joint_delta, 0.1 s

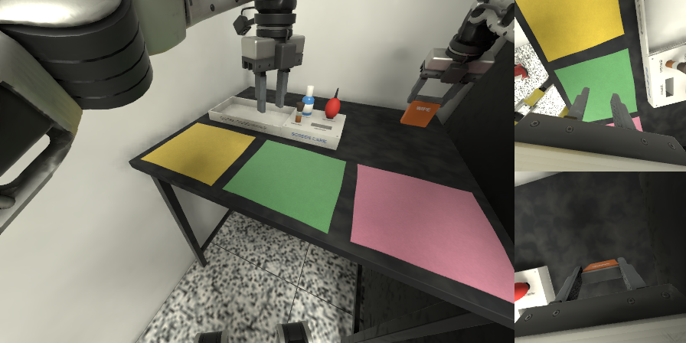R joints 111 44 -106 33 -86 84 -162, 589 -530 934, 27 -16 -95, -51 -86 0, 63. L joints 115 -18 -105 27 121 -101 72, 516 -72 967, 0 0 -100, 47 -88 0, 40. Torso joints 242. Base. Head -5 42. Camera 123 -7 1122, 74 -7 -67, -9 -100 0

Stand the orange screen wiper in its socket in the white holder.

R515497500587491511588484 B500500500
